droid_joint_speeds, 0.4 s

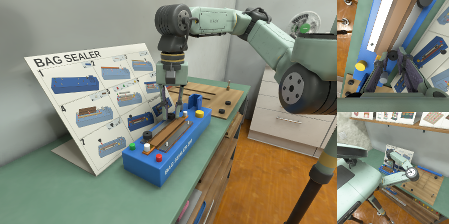R joints 62 108 -74 132 -66 88 -43, 553 53 90, 0 1 -100, 90 44 1, 22. Torso joints 608. Base. Camera 323 460 323, 46 -77 -45, -86 -51 0

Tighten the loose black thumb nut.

[-0.01, 0.01, 0.01, 0.00, 0.00, 0.01, 2.20, 0.86, -0.004, 0.000, 0.000, 0.000]
